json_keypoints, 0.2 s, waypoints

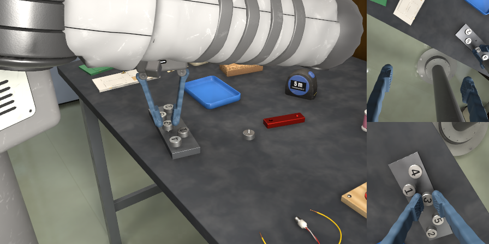R 408 -24 848, 0 0 -100, -71 70 0, 17. L 371 189 1094, 0 0 -100, 0 -100 0, 124. Camera -122 -567 1288, 63 59 -51, 66 -75 -6
{"right": {"points": [407.6, -23.8, 967.9, 421.1, -36.7, 847.9, 394.5, -10.7, 847.8]}, "left": {"points": [370.7, 188.7, 1213.6, 370.8, 116.7, 1093.6, 370.7, 260.7, 1093.6]}}

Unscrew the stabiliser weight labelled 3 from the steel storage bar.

{"right": {"points": [402.9, -18.5, 971.7, 421.6, -44.6, 853.2, 393.2, -1.8, 850.5]}, "left": {"points": [370.6, 188.7, 1213.6, 370.7, 116.7, 1093.6, 370.6, 260.7, 1093.7]}}
